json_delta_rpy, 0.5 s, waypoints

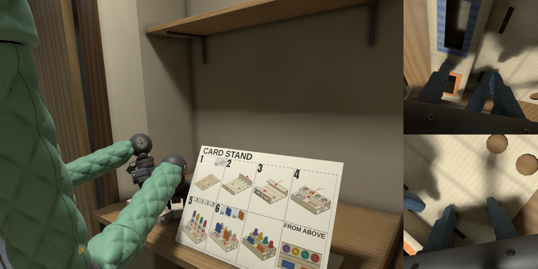R 659 10 18, 34 34 -88, 71 -71 0, 45. L 606 69 52, -7 -36 -93, 99 -9 -4, 55. Base. Camera -34 -711 464, 75 63 -18, 63 -77 -6

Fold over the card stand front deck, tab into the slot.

{"right": {"position": {"x": -22.4, "y": 25.4, "z": -13.3}, "rotation": {"roll": -0.6, "pitch": 0.8, "yaw": 0.5}, "grip": 0.40}, "left": {"position": {"x": -20.5, "y": 24.7, "z": -1.4}, "rotation": {"roll": 0.0, "pitch": -0.5, "yaw": 0.1}, "grip": 0.49}}
